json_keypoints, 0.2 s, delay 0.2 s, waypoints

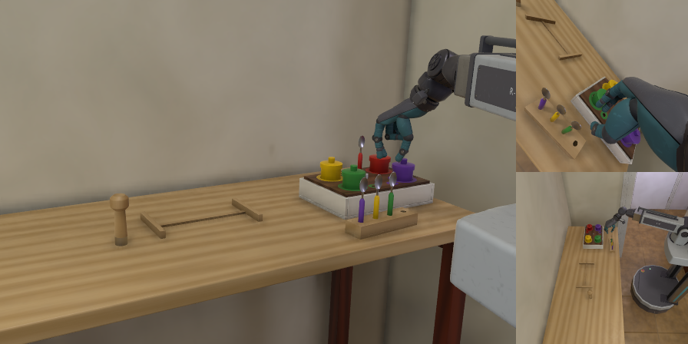R 658 -13 166, 2 0 -100, 88 48 1, 28, tips 15 26 122, 24 69 123, 6 69 123, -9 31 78, -18 32 70. Base. Camera -462 670 464, 92 -30 -26, -31 -95 2
{"arm": {"points": [656.4, -13.2, 286.4, 637.2, -24.2, 166.1, 679.3, -1.3, 166.8], "thumb": [15.0, 26.0, 121.9], "index": [23.6, 69.1, 123.1], "middle": [6.3, 68.9, 122.7], "ring": [-8.6, 31.3, 78.2], "little": [-18.2, 32.1, 70.3]}, "base": [0.0, 0.0, 0.000]}

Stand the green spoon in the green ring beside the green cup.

{"arm": {"points": [627.5, -6.7, 274.9, 607.3, -19.0, 154.8, 649.5, 5.8, 155.1], "thumb": [15.0, 26.0, 122.5], "index": [23.6, 69.0, 123.1], "middle": [6.4, 68.9, 122.7], "ring": [-8.6, 31.2, 78.2], "little": [-17.9, 32.2, 70.4]}, "base": [-0.2, 0.4, 0.000]}
